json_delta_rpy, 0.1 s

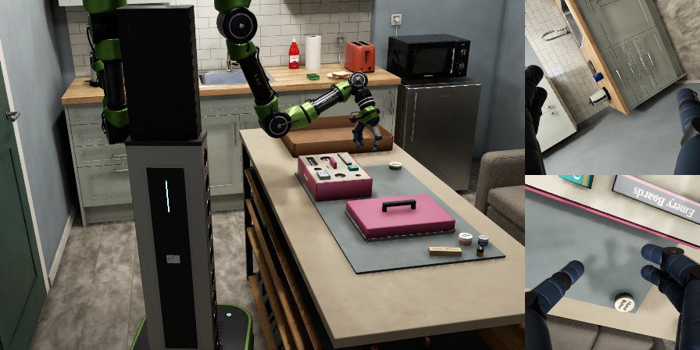R 177 -690 147, -1 1 -100, 80 60 0, 57, tips 0 -37 145, 12 36 147, -12 36 147. L 500 350 307, 89 -10 -45, -36 45 -82, 126, tips 0 75 145, 12 -74 147, -12 -74 147. Base. Camera -1789 -431 827, 92 7 -38, 6 -100 -2

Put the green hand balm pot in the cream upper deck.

{"right": {"position": {"x": 16.1, "y": -18.4, "z": -6.9}, "rotation": {"roll": 0.0, "pitch": 0.0, "yaw": 2.6}}}
